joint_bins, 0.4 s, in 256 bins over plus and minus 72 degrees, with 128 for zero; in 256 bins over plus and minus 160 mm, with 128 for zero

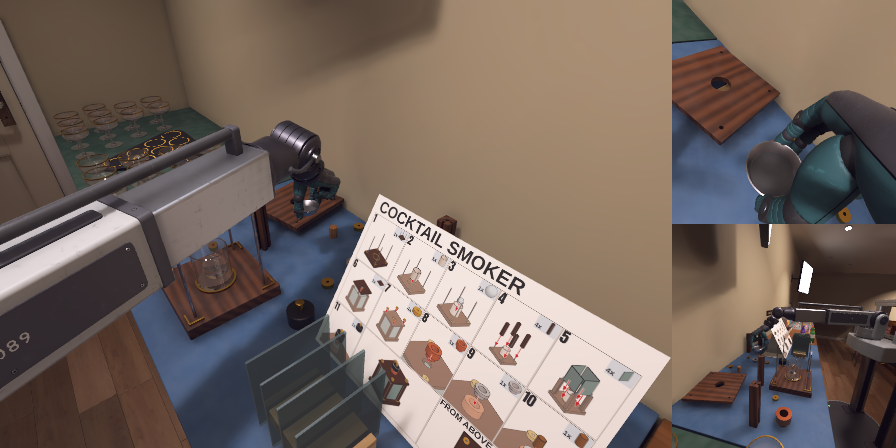R joints -6 90 172 15 -54 -5, 799 140 1010, -3 21 -98, 99 17 0, 46, tips 15 15 122, 23 77 123, 7 73 123, -8 29 64, -17 31 56. Torso joints 706. Base. Camera 267 -362 1457, 65 52 -56, 61 -79 -2

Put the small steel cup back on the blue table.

128 114 135 131 141 123 84 128 128 128 128 128 128 128 128 128 128 128 128 128 128 128 128 128 128 128
